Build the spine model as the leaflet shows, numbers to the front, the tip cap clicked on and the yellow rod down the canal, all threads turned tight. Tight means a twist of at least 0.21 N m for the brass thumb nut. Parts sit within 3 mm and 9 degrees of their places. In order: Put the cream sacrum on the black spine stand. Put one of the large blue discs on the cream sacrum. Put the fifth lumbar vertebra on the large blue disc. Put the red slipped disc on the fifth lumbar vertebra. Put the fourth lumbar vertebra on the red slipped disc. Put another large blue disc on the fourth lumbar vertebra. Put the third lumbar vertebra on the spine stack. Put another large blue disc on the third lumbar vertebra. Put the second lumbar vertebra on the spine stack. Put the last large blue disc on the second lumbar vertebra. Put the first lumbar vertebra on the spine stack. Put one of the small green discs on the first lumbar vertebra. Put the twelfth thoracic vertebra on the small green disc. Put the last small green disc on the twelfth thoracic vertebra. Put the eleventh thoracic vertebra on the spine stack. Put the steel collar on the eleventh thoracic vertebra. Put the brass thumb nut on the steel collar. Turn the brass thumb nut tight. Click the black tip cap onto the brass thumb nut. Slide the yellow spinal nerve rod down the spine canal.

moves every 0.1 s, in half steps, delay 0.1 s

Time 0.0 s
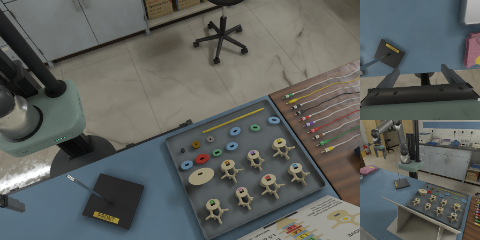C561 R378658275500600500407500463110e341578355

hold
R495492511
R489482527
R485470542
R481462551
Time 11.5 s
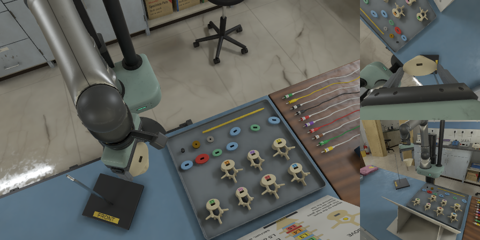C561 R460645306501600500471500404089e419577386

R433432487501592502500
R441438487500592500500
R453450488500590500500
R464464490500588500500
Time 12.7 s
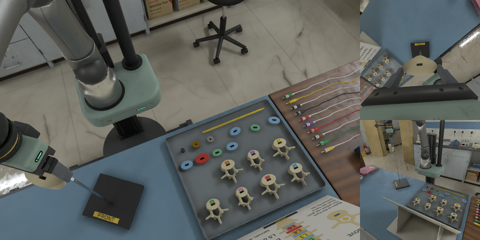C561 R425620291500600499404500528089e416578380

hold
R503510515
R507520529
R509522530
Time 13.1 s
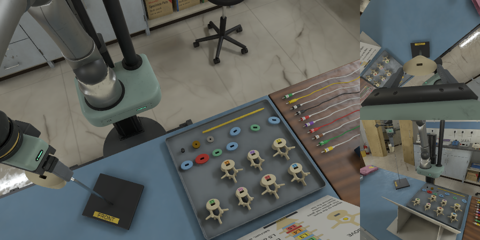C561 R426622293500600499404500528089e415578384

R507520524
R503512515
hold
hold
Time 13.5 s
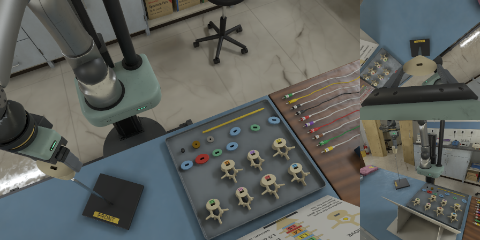C561 R427626298500600499404500528089e413577387

R499502498
R497504499
R498506501
R500506500
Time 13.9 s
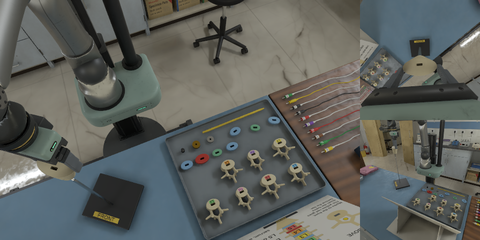C561 R427626298500600499404500528089e413577387

hold
hold
R500500500
R500496500
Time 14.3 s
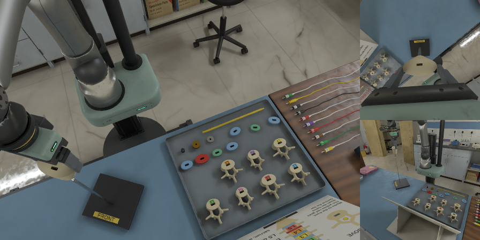C561 R427627298500600499404500528089e413577387

R501496502
hold
R501504502
R500506500
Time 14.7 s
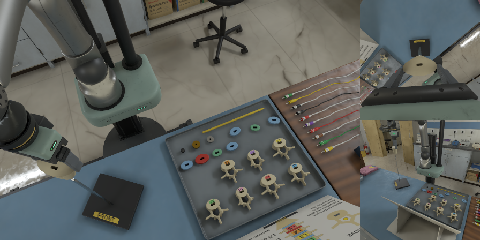C561 R427627298500600499404500528089e413577387

hold
R500500500
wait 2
R500530500
R500562500
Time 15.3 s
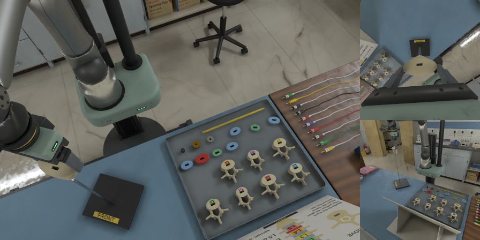C561 R427628298500600499404500528089e413577388

R500578500
R500582500
R500576500
R500560500497500502500
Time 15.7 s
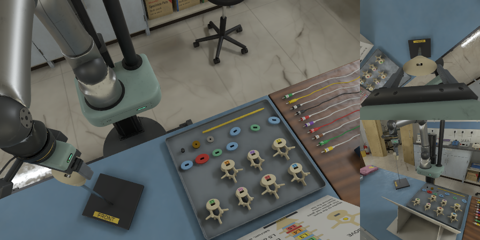C561 R427645298500600500404500528089e414577387

R499532498485500506500
R499510498473500506500
R499500498467502508500
R499500498468502510500
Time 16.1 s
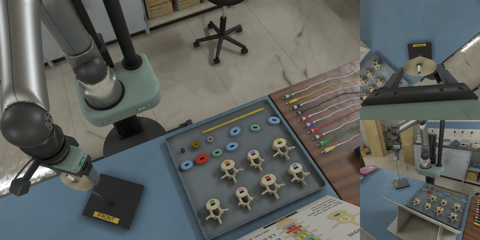C561 R427652298496599485404500528089e410576395

R499500498466500511500
R498500497465500509500
R498500497467500508500
R499500498470500509500
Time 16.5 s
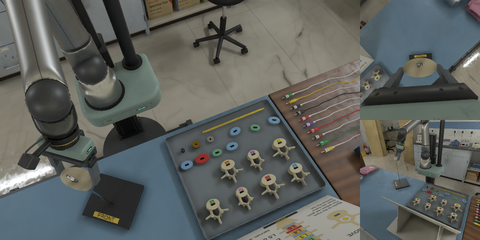C561 R427652298489592463404500528089e406576402

R499498498
hold
hold
hold
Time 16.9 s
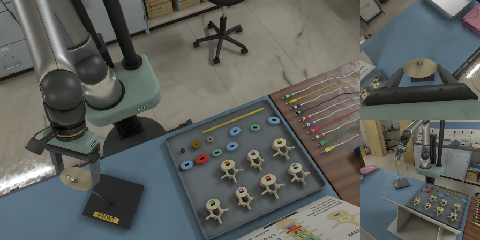C561 R427652297486586451404501528089e404576407

R500532500
R500566500
R499590498
R499598498
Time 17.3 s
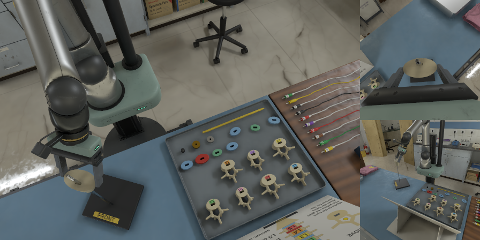C561 R427661297486586451404500528089e407576403

R499604498
R499606498
R499606498
R499604498
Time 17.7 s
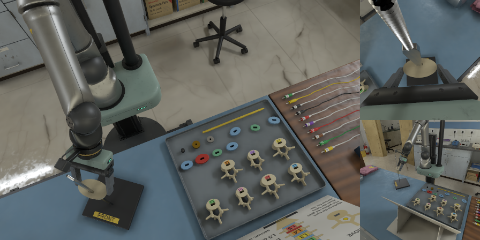C561 R427685297486586452404500528089e414577390

R499598498e553518425
R499590498e563524433
R499568498
R499544498
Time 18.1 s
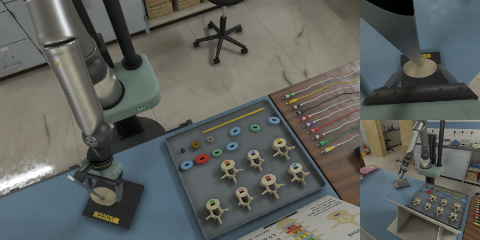C561 R427706298486587452404500528089e426581375

R499520498
R499506498
hold
hold
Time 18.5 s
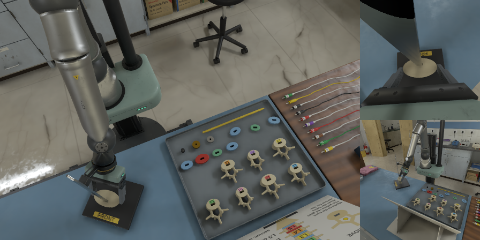C561 R427710298486587452404501528089e429582373

R499500498500500500521
hold
hold
hold
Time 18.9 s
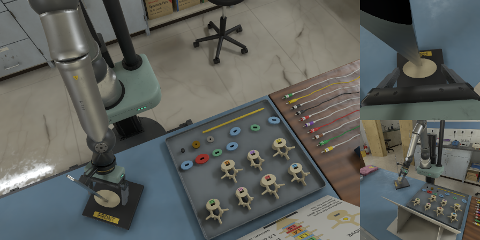C561 R427710297487587452404501528110e429582373

R501496502
R505476518
R511456538
R519446545504500499500
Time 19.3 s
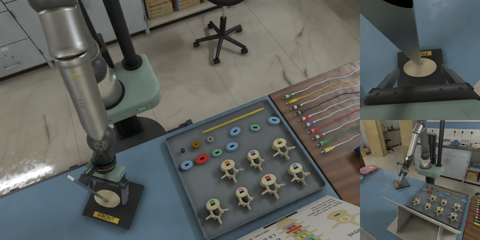C561 R428706300486587452404501528110e424579380

R526448543511500498500
R536466529519500497500
R544488509529500493500
R553502496534500489500
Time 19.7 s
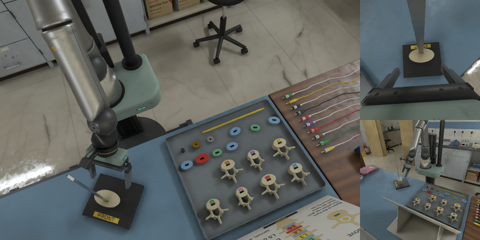C561 R434697308488591461404500528110e418577386

R553504496534500489500
R561508505526512492500
R577516521511534495500
R588524534498548501500
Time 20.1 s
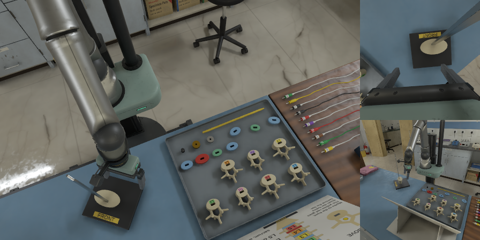C561 R447698308493598482407500536110e424580379

R592528539492550506500
R593528541490550507500
R591528542490550507500
R593528541491548508500
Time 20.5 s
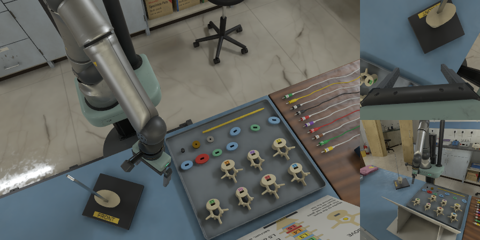C561 R468704317482597481427500568110e440584377

R594528543493548507500
R583526540493544507500
R565520531496536508500
R542512520498522504500
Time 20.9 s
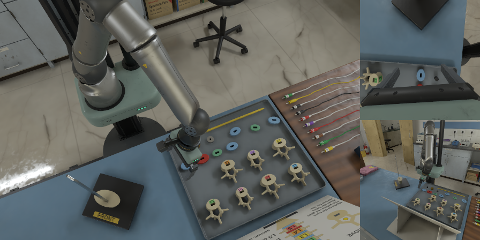C561 R487710326469594485455500589110e458593377

R518506509
R501502502500502500500
hold
hold
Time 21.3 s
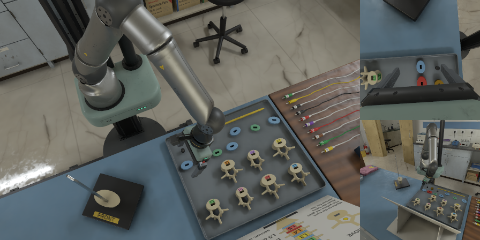C561 R491712327467593486462500592110e460594377

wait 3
R499498498
hold
R500500500
hold
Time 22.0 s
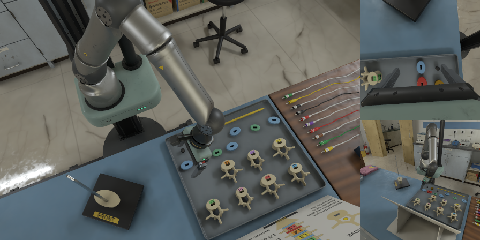C561 R491711327467593486461500592110e460594377

R500502500498500501460
R497512499495500511460
R497524499490500521460
R498530501489502527477
R497526499489502527500
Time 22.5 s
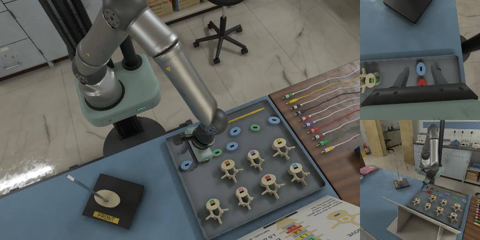C561 R490715327457589482462500592046e468600378

R497526499490500524500
R496528501492500520500
R494528499493500514500
R496524498493500512500
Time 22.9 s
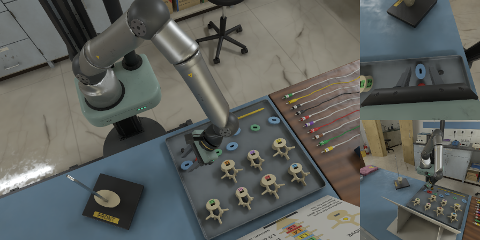C561 R489721327443579477462500593046e477608379

R500514500497500507500
hold
R497500499
hold
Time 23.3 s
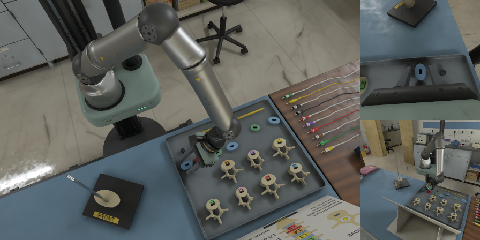C561 R489724327439576475462500593046e480611379

R500500500500500500460
R500500500500500500460
R500500500500500500464
hold
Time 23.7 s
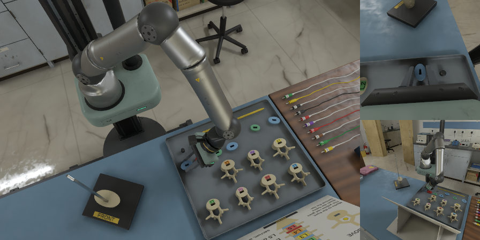C561 R489724327440576475462500593030e480611379

R500494500
R500470500
R497442499
R488422493e455452504
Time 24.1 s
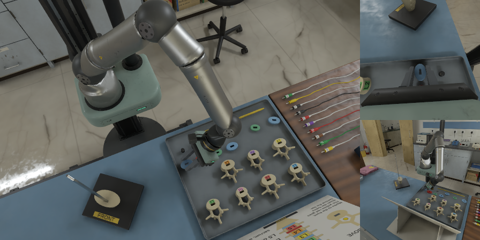C561 R489717327440576475462500593030e476606381

R479412487500502500500
R468416485500510500500
R460424484499518503500
R453424476501520502500
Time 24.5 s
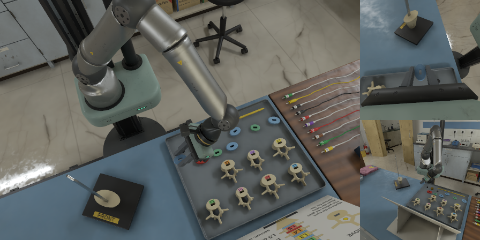C561 R482698324438576479469500595030e465597381

R445418472500518500500
R442414472500518500500
R442416472501518502500
R442416472499520503500
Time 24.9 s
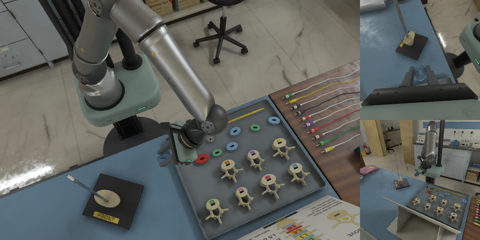C561 R469680318436576489483500598030e453589381

R442414472498520501500
R445414472500518500500
R444414470501518502500
R444416470501518502500
